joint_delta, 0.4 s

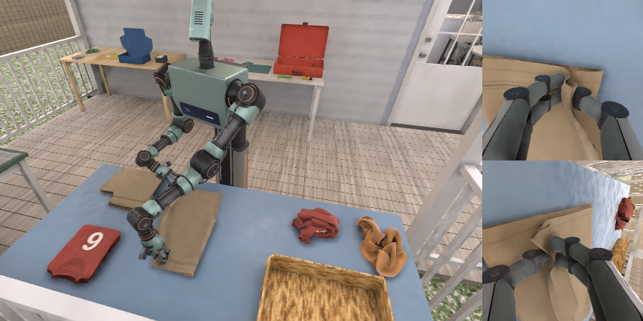R joints -22 6 105 57 -101 -107, 225 -89 835, -28 76 -59, -20 55 81, 0, tips 0 -21 143, 12 -8 142, -12 -5 144. L joints 40 -13 40 -18 -86 121, 583 147 814, -6 16 -99, 34 -92 -17, 0, tips 0 10 146, 12 -5 148, -12 -4 147. Torso joints 797. Base. Camera 916 743 1761, -67 -44 -59, -55 83 1

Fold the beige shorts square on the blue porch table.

R500500500500500500534t500492503i500534504m500534503 L500500500500500500540t500522499i500475498m500473499 B500500500
